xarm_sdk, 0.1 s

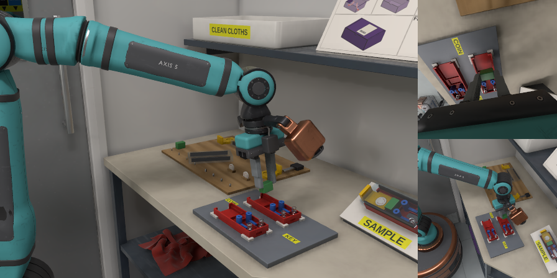R 582 -287 79, 8 -12 -99, 100 -1 8, 29. Camera -48 -973 482, 54 78 -31, 82 -57 -2
arm.set_servo_cartesian([581.9, -287.3, 79.1, 175.4, 7.1, 88.7])
arm.set_gripper_position(224)

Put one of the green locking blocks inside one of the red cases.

arm.set_servo_cartesian([577.9, -308.6, 77.7, 175.2, 8.3, 88.7])
arm.set_gripper_position(190)
